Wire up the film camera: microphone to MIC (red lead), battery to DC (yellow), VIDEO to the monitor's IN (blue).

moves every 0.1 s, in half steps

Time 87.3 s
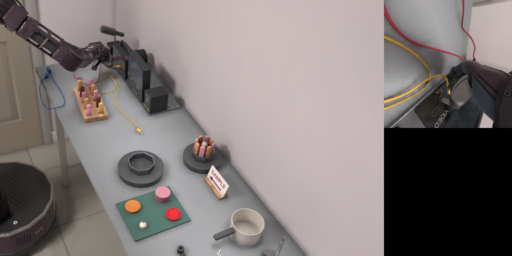C540 R439812723572567519448534578001t517527591i518542591m506538553r491536547l481535543e407749638

Rt498500499i498507500m500498507r500499505l501498505
Rt498499499i499511500m500499505r500498508l501498506
Ri499511500l500499502
Rt499498500m500500502l500500501
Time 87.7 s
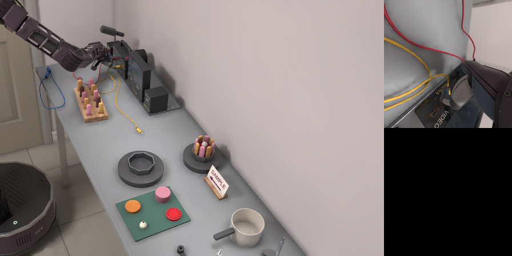C540 R438812723572567519448534578006t515526590i515552591m506536559r491534554l482533548e407749637

Rt499499500i499502500m500500504l500500501
Ri500499500
hold
Rl500500501
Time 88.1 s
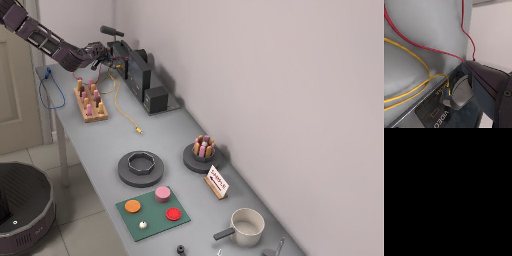C540 R438812723572567519448534578007t514525590i515554591m506536563r491533555l482533549e407749637

R496496500
hold
R486488497t500495500i499505500
R471472491
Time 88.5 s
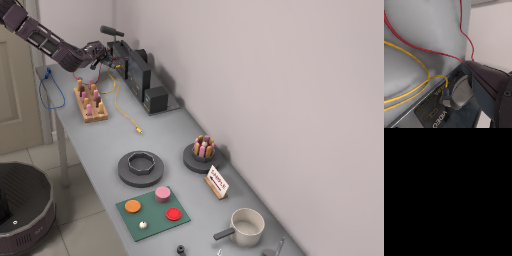C540 R437811722572567519448534578010t514523590i515556591m506536563r491533555l482533550e407749637

R474460473503508499500
R494456443505522498500
R518460419508532497500
R533466411509536496500
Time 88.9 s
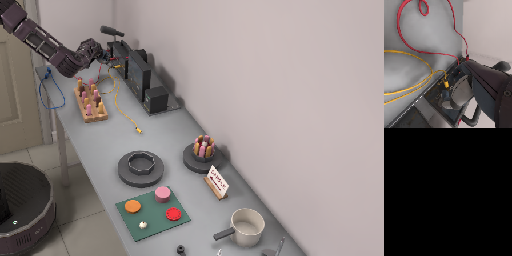C540 R437802710575566510461531586015t514520590i514558591m506536563r491533555l482533550e408748625

R541474409509536496500
R543480410511536497500
R543484410511538497500
R541490409509538496500
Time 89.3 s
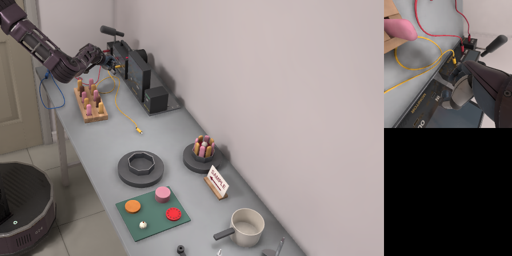C540 R446799691577564496485525596015t514520590i514558591m506536563r491533555l482533550e407744611

R542494407509538496500
R544496408509536496500
R546496407509538496500
R544498408509538496500
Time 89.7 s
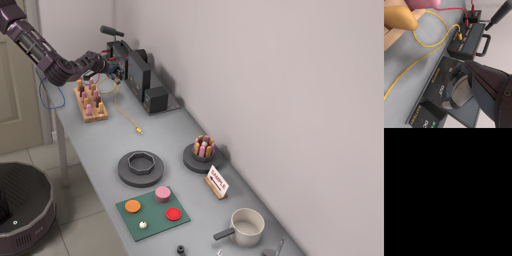C540 R455798672575563480510519598015t514520590i514558591m506536563r491533555l482533550e405740600

R544500408511538497500
R544500408510536498500
R546502409508536497500
R546502409509538496500
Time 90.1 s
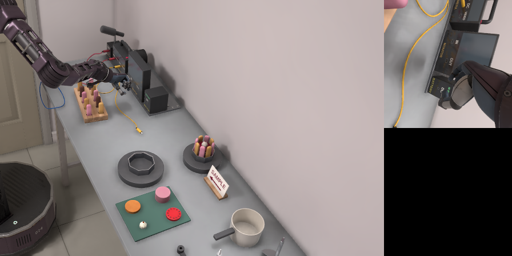C540 R464798653569564466535512593015t514520590i514558591m506536563r491533555l482533550e402737592

R544506408509538496500
R544508408509538496500
R544512408508538497500
R546514409508536497500
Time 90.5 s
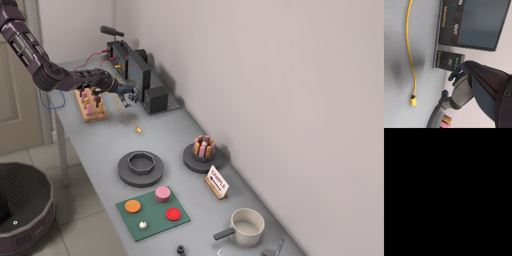C540 R473800634560565454558505581015t514520590i514558591m506536563r491533555l482533550e398738588

R542514416508534497500
R534512430506528497500e495510502
R523508451504520497500
R512502477501510498500
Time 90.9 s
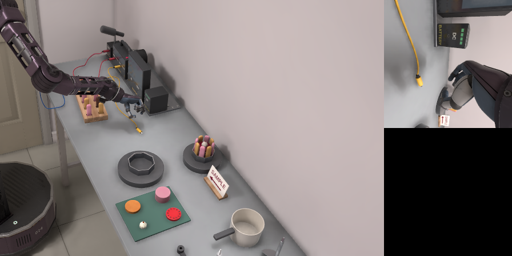C540 R480803620552567447571501570015t514520590i514558591m506536563r491533555l482533550e396740588

R502498496501504498500
hold
hold
R499500502
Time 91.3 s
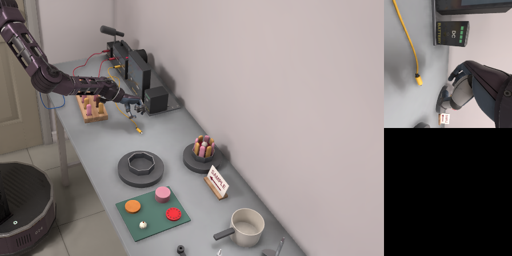C540 R480802620552566446572500570015t514520590i514558591m506536563r491533555l482533550e396741588

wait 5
R498498504
hold
hold
hold
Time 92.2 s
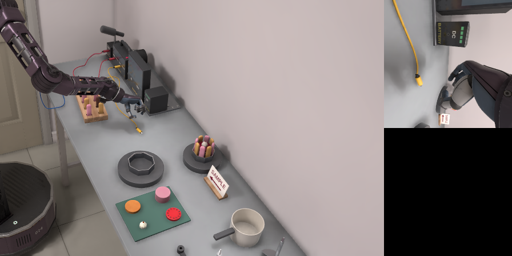C540 R480803620552566446572500570015t514520590i514558591m506536563r491533555l482533550e396741588

R500520500502502501500t500501500i500498500m500500499
R501544498503502504500t500504499i500496499m500500498r500501499l501500499
R501564498503502504500t500501500i500499500m499500500r500501500l501499500
R501570498503502504500t500504499i500497499m500500499r500500499l501500500
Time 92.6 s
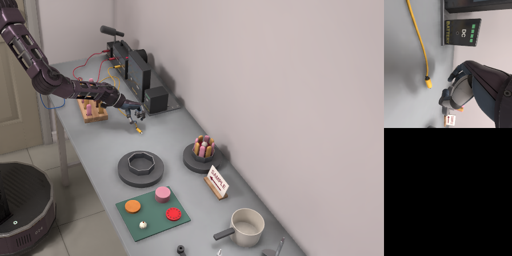C540 R480812620550568447573500569011t514522590i514556591m505536562r491534555l482533549e395746592

R498564499t500499500i500499500m500500501r500500501
R497548501502500501500t500502499i500497499m500500499r500500499
R497534501t500499501i500501501m500500501r500500501l500500501
R498522504t500501500i500498500m500501500r500500499l500499500
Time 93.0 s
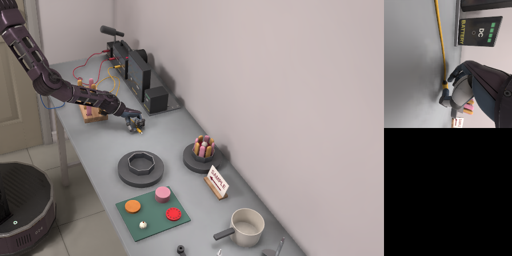C540 R480821620549569447573500569010t514523590i515555591m505536562r491534555l482533550e393753599

R500510504t500503501i500496501m500500501r500500501l500500501
R502502505t501504500
Rt501504500i501495500
Ri501495500
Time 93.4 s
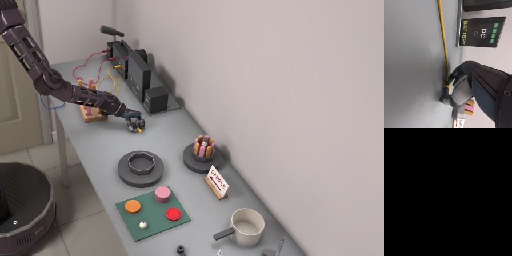C540 R481822620549569447573500569004t515527590i515550592m505536562r491534556l482533550e393754601

Rt500502500i501495500
Rt500498500i500499500
Rt500501499i500498498m500500499r500500499l500500499
Rt501504497i501496496m500500497r500500497l500500498
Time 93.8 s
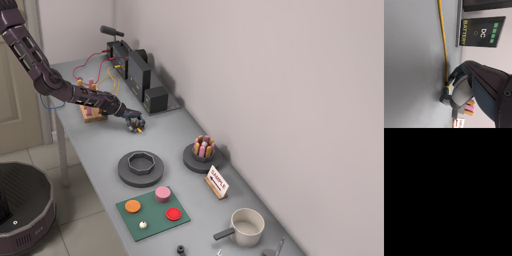C540 R481822620549569447573500569004t515526590i515548591m505536562r491534556l482533550e393754601

Rt501506497i501495497
R497484501t501505498m500500497l501500498
R495456502497496501500t500504499i500496499m500500497r500500498l501500498
R490432502493488501500r500500498
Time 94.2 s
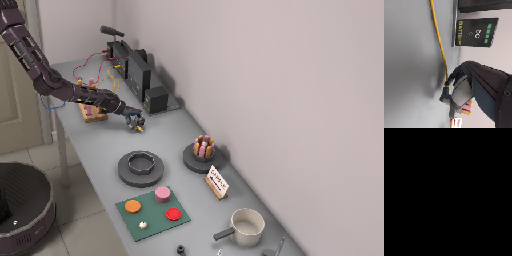C540 R480817620550569448572501570003t515527590i515548591m505536558r492534553l482533547e394751597

R482424504487476500500t500505498m500500497r500500498l500500498
R477426506481468501500t501506498i501494498r500500498l500500498
R474426507480466503500t501507497i501493497m500500497r500500498e528402447
R475428505480466503500t501508497i502492496r500500498l500501498
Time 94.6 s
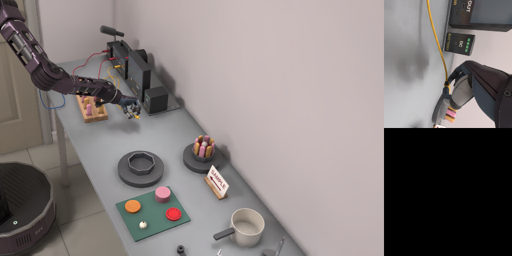C540 R476802621560563451555511583003t515527590i515548592m505536555r492534550l482533545e397736585

R476430508480466503500t501510496i502492495r500501498
R474436511478466502500t501511495i502491494m500501498r500501498l500501498
R473440517478466502500e501440476
R470450523481466501500t501512495i501489494r500501499l500501499e490464477
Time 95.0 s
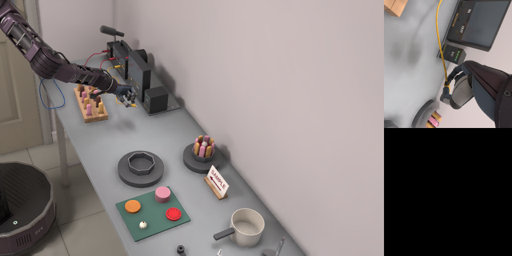C540 R471790624570558458534524591003t515527590i516548592m505537553r492535548l482534543e400719579

R469460529481466501500r500501499e492474485
R470476541481466501500e504480497
R474496550478466502500t502510495i502490494r500501499e516490513
R484516552478466502500t501507497i501493496e527494526
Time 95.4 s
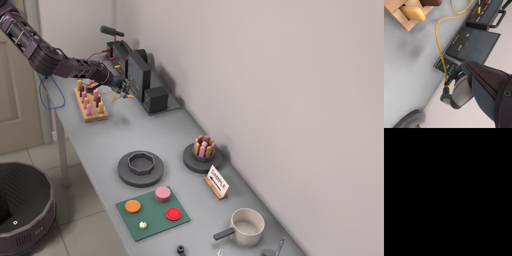C540 R466786632578554468512537592002t515528591i516548592m505537553r492536547l482535543e400715578

R496530550481468501500t501505498i501494497e535498536
R506538544483468502500e543496547
R515542537483470502500t501507497i501493496e540496548
R519542528483472502500t501508496i501492496e534506547
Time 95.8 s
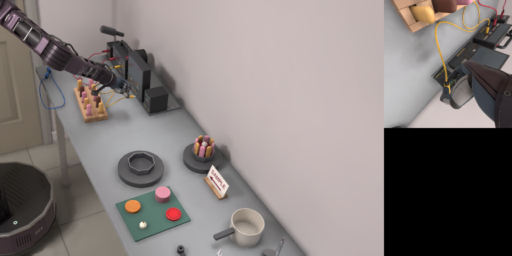C540 R468794641583552479492548587003t515527591i515548592m505537553r492536547l482535543e408714586

R523544525483474502500t501509496i502491495e519528537
R521546525485472503500t501510495i502490494e510542532
R523552530483470502500t501511494i502489493
R525552534483468502500t502512494
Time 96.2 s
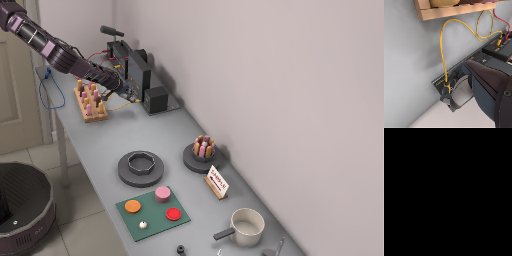C540 R473804646585551490475558578002t514528590i518548592m505537553r492536547l482535543e411721594

R524550535483468502500
R521540529486472502500i498489493
R512526520488482501500
R503512511
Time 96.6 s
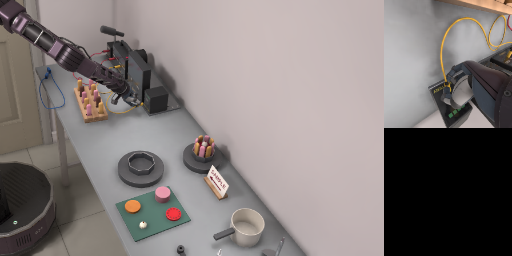C540 R478811651586551499463564567001t514529590i518548592m505537553r492536547l482535543e414726604

R496502503497496501500t504509496i499490493
R496500500500498500500t504505498i499493496
R496498500t503504498i499494496
Rt502505498i500494497
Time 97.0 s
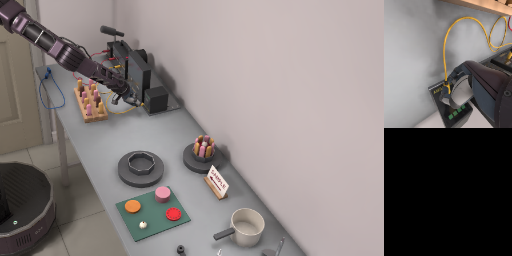C540 R478811651586552500462564567003t516527591i516547592m505537553r492536547l482535543e415727605

Ri500495497
Rt500506497
hold
hold
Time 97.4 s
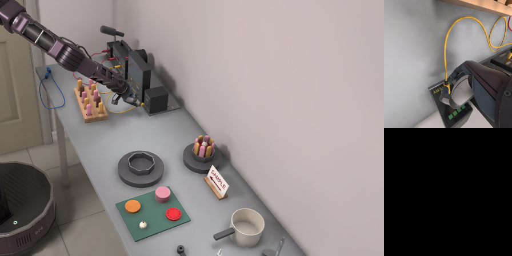C540 R477811651586552499462564567003t516527591i515548592m505537553r492536547l482535543e415726605

hold
hold
hold
R501498503493502510500
R503498506487502520500
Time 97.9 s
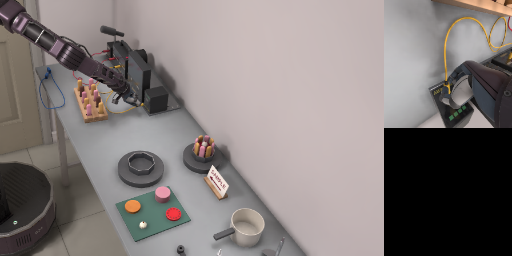C540 R478812651584555497460564565003t516527591i515548592m505537553r492536547l482535543e415726606

R509494509491500518500t500507497
R506498510t500506498
R505498507499500502500
R503498506
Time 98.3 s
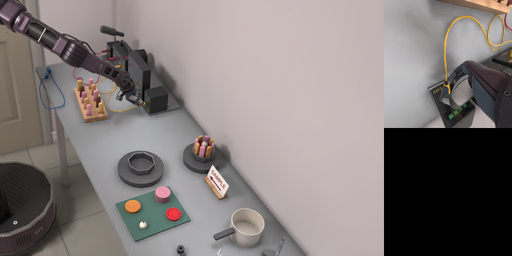C540 R480812653580560496456564563003t516527591i515548592m505537553r492536547l482535543e417725610

R504498505t500506497
R504498505
hold
Rt499507497i501494497
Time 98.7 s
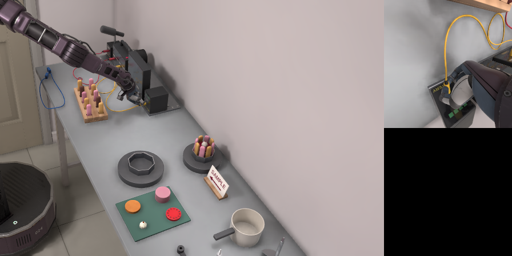C540 R480811653580560496456564563003t516527591i515548592m505537553r492536547l482535543e417726611

Rt499508496i501492496
Rt500509496i502491496
Rt500510495i502490495
Rt500511495
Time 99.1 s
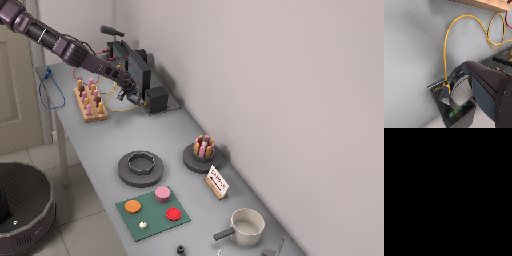C540 R481811653580560496456564563003t516527591i516548592m505537553r492536547l482535543e417726611

hold
hold
Rt500512494i502489493
R500498504
R502496505
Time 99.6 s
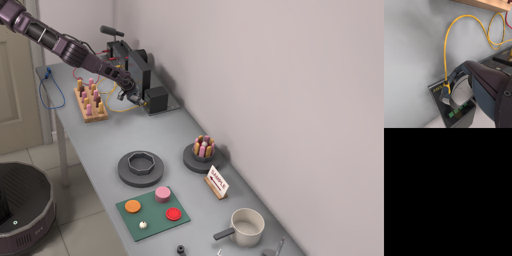C540 R481811653580560496456564563003t516527591i516548592m505537553r492536547l482535543e417726611

R503496506
R505498507
R507498508
R507498508
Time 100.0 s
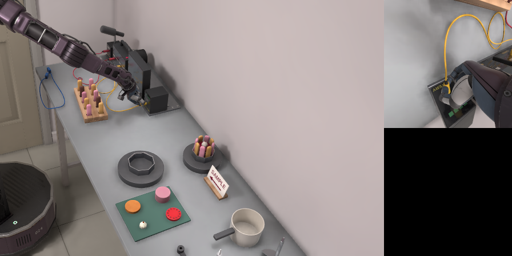C540 R481811653580560496456564563003t517527591i516547592m505537553r492536547l482535543e417727612

hold
hold
Rt499511495i502490495
R501498503t499506498i500495498
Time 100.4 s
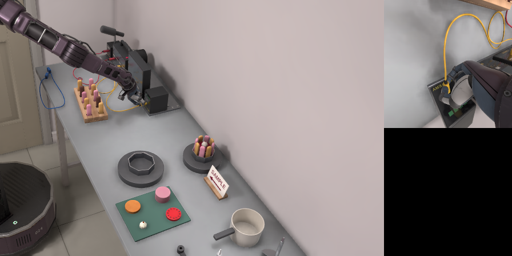C540 R482811653580560496456564563002t517527591i520547591m505537553r492536547l482535543e417727612

R494500499t500499500i499500500
Rt500498500i496503500
R494498499t501495500i499505500
R494498499t500494501i499508500m500499503r500499502l500499502
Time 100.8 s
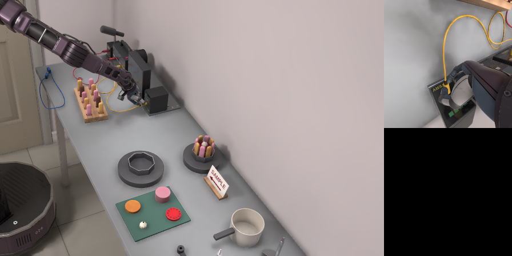C540 R481811653580560496456564563008t517524591i517551592m505537553r492536547l482535543e417726611

R494496499t498495500i498507500m500499506r500499503
Rt498500500i498504500m500499507r500497504l501498505
Rt498502499m500500505r500499505l500500503
R496498500m500500504l500500503
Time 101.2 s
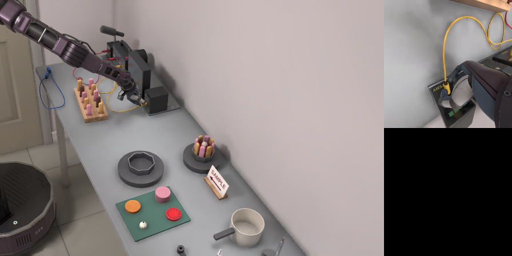C540 R481811653580560496456564563011t515522591i515556592m505536560r492534552l482534547e417726611

Rr500500503l500500501
Rl500500501
R497498501r500500502l500500501
Rl501499502
hold
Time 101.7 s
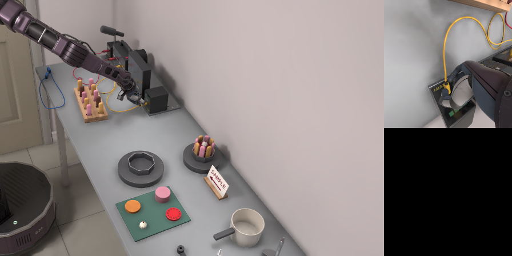C540 R481811653580560496456564563011t515523590i514556592m505536562r492534555l482534549e417726611

R494500499m500500501
R489504494
R486506493
R487504495
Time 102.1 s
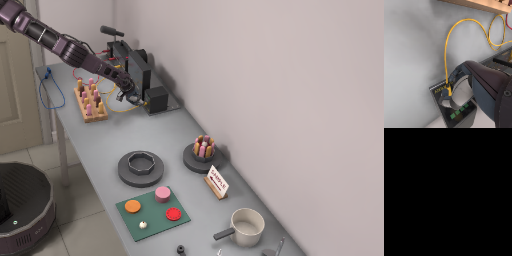C540 R479812652580560496456564563011t515523590i514556592m505536562r492534555l482533550e417726610

R489502499
hold
hold
hold
Rt500505500i501495500
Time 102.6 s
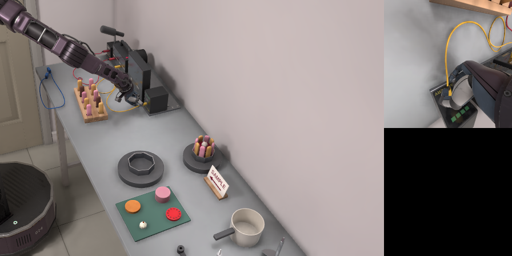C540 R479813651580560496456564563011t515523590i514556592m505536562r492534555l482533550e417726610

hold
Ri501495500
Rt499497500i500495500
Ri500495500
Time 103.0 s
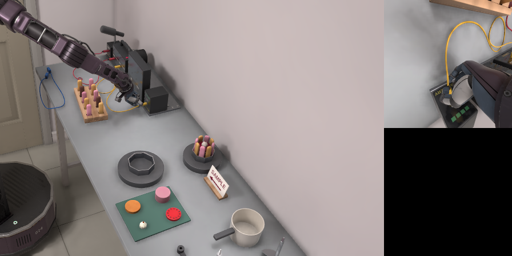C540 R479813651580560496456564563004t515527590i515550592m505536562r492534555l482533550e417725610

R496498503i500495500
Rt500499500i500495500
Ri500498499
Rt501504499i501497498m500501499r500500499l500500499
